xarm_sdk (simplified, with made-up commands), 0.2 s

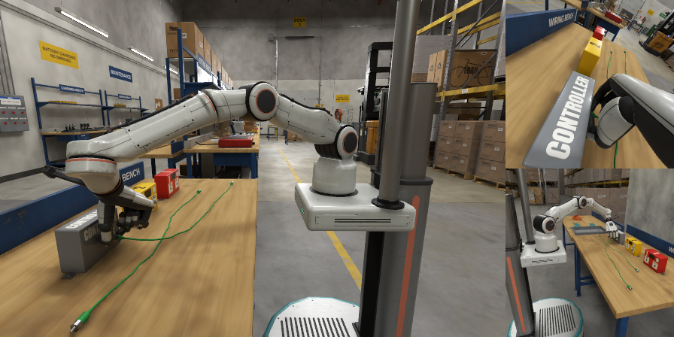R 722 261 31, 20 -3 -98, -14 -99 0, 0, tips 22 52 154, 26 81 157, 9 64 89, -14 61 79, -31 59 72. Base. Camera 333 902 362, 2 -98 -20, -100 -2 0
arm.set_servo_cartesian([722.1, 260.6, 30.9, 179.9, -11.8, -7.8])
arm.set_gripper_position(0)
arm.move_thumb(22.4, 51.9, 153.8)
arm.move_index(26.0, 80.8, 156.5)
arm.move_middle(9.0, 64.2, 88.7)
arm.move_ring(-14.1, 61.1, 79.5)
arm.move_little(-31.2, 59.5, 72.3)
base.move(0.0, 0.0, 0.0)

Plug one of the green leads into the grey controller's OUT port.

arm.set_servo_cartesian([717.0, 261.4, 29.8, 179.8, -11.7, -8.0])
arm.set_gripper_position(4)
arm.move_thumb(21.4, 50.9, 153.8)
arm.move_index(26.8, 82.4, 156.5)
arm.move_ring(-14.3, 61.5, 79.2)
arm.move_little(-30.1, 58.5, 72.9)
base.move(-0.2, 0.0, 0.0)
